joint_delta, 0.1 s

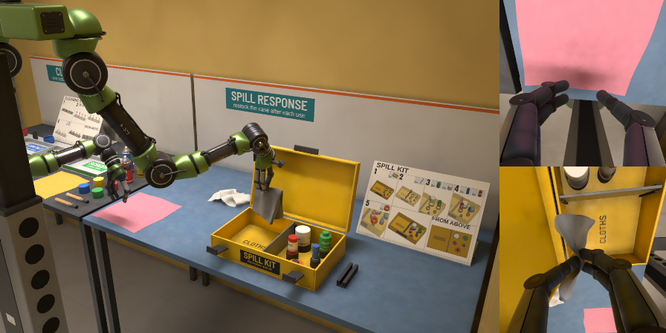R joints 35 23 85 23 -75 145, 577 -520 1038, 0 0 -100, -100 -1 0, 0, tips 0 -11 144, 12 3 146, -12 3 146. L joints -15 -11 108 38 -86 106, 380 70 927, 0 0 -100, 0 -100 0, 40, tips 0 29 145, 12 -28 146, -12 -28 147. Torso joints 782. Base. Camera -718 -1299 1736, 78 51 -38, 54 -84 -1

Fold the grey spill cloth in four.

R498502457501538490500t500520490i500486493m500484492 L500500500500500500499t500500500i500499500m500499500 B500500500
